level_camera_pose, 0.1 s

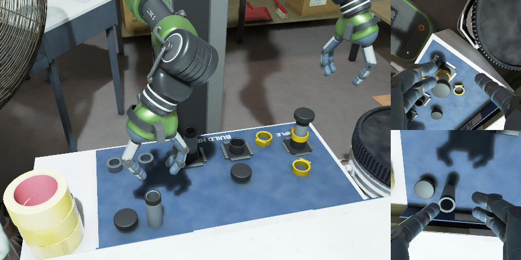R -72 522 532, 1 100 1, 91 -1 41, 43, tips 0 -31 145, 12 30 147, -12 30 147. L 352 464 793, 0 100 0, 69 0 -72, 52, tips 0 35 146, 12 -34 147, -12 -34 147. Base. Camera 663, 0 63 78, 100 0 0
R482631383501600501591499541043t500500500i500500500m500500500 L588616448500600500569500428052t500500500i500500500m500500500 B500500500

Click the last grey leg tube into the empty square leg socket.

R480634377500600500590500543043
